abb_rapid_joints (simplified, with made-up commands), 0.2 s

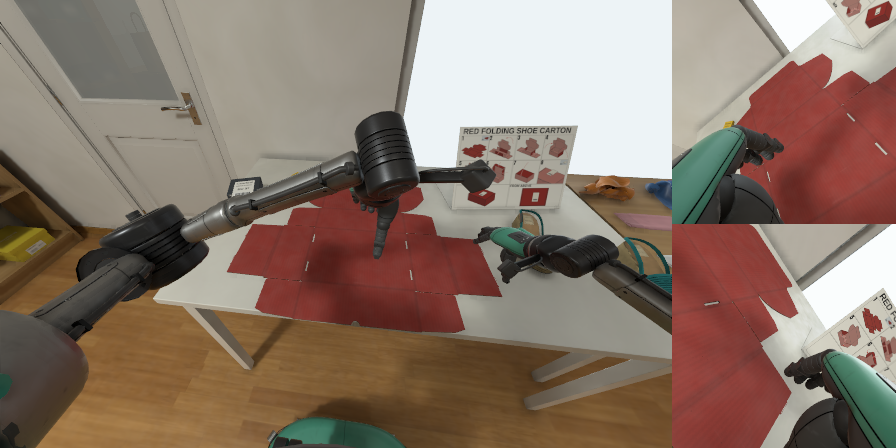R joints 18 62 -25 105 42 -45 11, 533 -342 879, 20 -15 -97, 94 32 14, 96, tips 15 -12 123, 21 106 124, 4 106 125, -13 107 122, -28 104 102. L joints 70 18 -63 117 37 -111 74, 430 -26 1057, 0 0 -100, -100 0 0, 96, tips 15 12 123, 21 -106 124, 4 -106 125, -13 -107 122, -28 -104 102. Torso joints 296. Base. Head 7 39. Camera 117 10 1356, 72 10 -69, 12 -99 -1
T_ROB_R: MoveAbsJ [18.0,62.1,-25.2,104.6,42.3,-44.9,10.7], v10, fine, tool0;
T_ROB_R: g_MoveTo 96.0;
T_ROB_R: Set_thumb [15.0,-12.1,123.1];
T_ROB_R: Set_index [21.1,105.7,124.2];
T_ROB_R: Set_middle [4.0,106.3,125.3];
T_ROB_R: Set_ring [-12.5,106.7,121.6];
T_ROB_R: Set_little [-28.1,104.4,102.2];
T_ROB_L: MoveAbsJ [70.4,18.2,-63.4,116.9,36.6,-110.7,73.9], v10, fine, tool0;
T_ROB_L: g_MoveTo 96.0;
T_ROB_L: Set_thumb [15.1,12.0,123.1];
T_ROB_L: Set_index [21.1,-105.7,124.2];
T_ROB_L: Set_middle [4.0,-106.3,125.3];
T_ROB_L: Set_ring [-12.5,-106.8,121.6];
T_ROB_L: Set_little [-28.1,-104.4,102.2];
Set_torso [296.2];
Set_base [0.0,0.0,0.0];
Set_head [7.1,39.2];

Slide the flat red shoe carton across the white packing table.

T_ROB_R: MoveAbsJ [19.0,52.4,-22.2,102.6,46.6,-51.7,-2.0], v300, fine, tool0;
T_ROB_R: Set_thumb [14.9,-12.0,123.1];
T_ROB_L: MoveAbsJ [70.4,18.1,-63.3,116.9,36.7,-110.8,73.9], v10, fine, tool0;
Set_base [0.0,-0.1,0.0];
